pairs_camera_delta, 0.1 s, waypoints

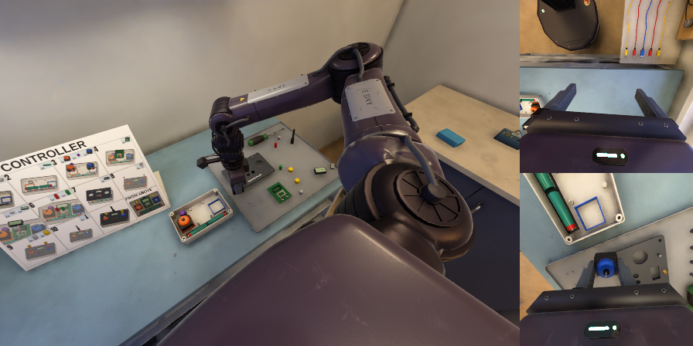R -80 44 709, 1 62 79, -32 -74 59, 39. L -398 320 278, 0 62 78, -85 41 -33, 110. Base. Head -46 52. Camera 650, 0 -62 -78

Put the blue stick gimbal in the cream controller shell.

R: position x=-29 y=+17 z=-14 rotation rx=+0.0 ry=-4.4 rz=-5.0 grip=-9 | L: position x=+1 y=+0 z=+0 rotation rx=+0.0 ry=+0.1 rz=+0.0 | base forward=+0 left=-1 turn_left=+0.0
